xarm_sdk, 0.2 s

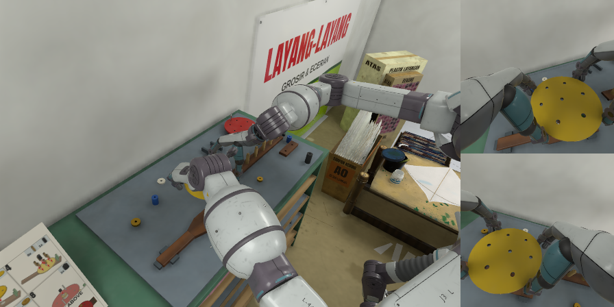R 778 94 992, 8 29 -95, 94 -35 -3, 102, tips 21 -4 153, 33 119 154, 9 118 154. L 815 235 995, -6 -30 -95, -99 15 2, 105, tips 16 6 152, 30 -124 153, 9 -117 154. Base. Camera 499 808 1677, 27 -73 -63, -92 -39 7
right.set_servo_cartesian([778.4, 93.7, 991.6, -178.2, -17.3, 69.1])
right.set_gripper_position(731)
right.move_thumb(21.4, -4.0, 153.1)
right.move_index(33.4, 119.4, 154.0)
right.move_middle(9.1, 118.2, 154.5)
left.set_servo_cartesian([814.5, 235.1, 995.1, 178.9, -17.7, -98.2])
left.set_gripper_position(754)
left.move_thumb(16.0, 5.8, 152.3)
left.move_index(30.2, -123.5, 153.2)
left.move_middle(9.0, -116.7, 154.4)
base.move(0.0, 0.0, 0.0)

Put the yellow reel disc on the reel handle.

right.set_servo_cartesian([765.6, 126.3, 988.2, -178.2, -17.5, 69.2])
right.set_gripper_position(624)
right.move_thumb(31.3, 12.6, 155.1)
right.move_index(34.4, 105.0, 155.8)
right.move_middle(9.0, 118.9, 154.5)
left.set_servo_cartesian([799.9, 258.5, 990.3, 178.7, -18.0, -98.7])
left.set_gripper_position(646)
left.move_thumb(22.5, 1.3, 154.3)
left.move_index(32.9, -117.3, 154.4)
left.move_middle(9.0, -117.0, 154.4)
base.move(-0.2, 0.0, 0.0)
